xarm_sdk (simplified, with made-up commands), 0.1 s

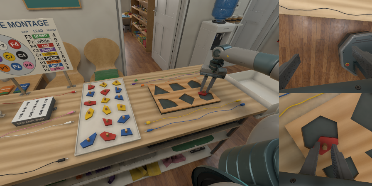R 460 -719 45, 0 0 -100, 77 64 0, 28. L 390 409 229, 0 0 -100, 0 -100 0, 128. Base. Head -29 41. Camera 127 -42 557, 66 -36 -66, -48 -88 0
right.set_servo_cartesian([459.6, -718.5, 44.8, -180.0, 0.1, 129.6])
right.set_gripper_position(184)
left.set_servo_cartesian([390.5, 409.0, 228.6, -180.0, 0.1, 0.1])
left.set_gripper_position(850)
base.move(0.0, 0.0, 0.0)
head.move(-28.9, 40.9)

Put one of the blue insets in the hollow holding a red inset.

right.set_servo_cartesian([462.8, -692.1, 75.3, -180.0, 0.1, 125.0])
left.set_servo_cartesian([390.2, 409.2, 228.5, -180.0, 0.0, 0.1])
base.move(-0.1, -0.2, 0.0)
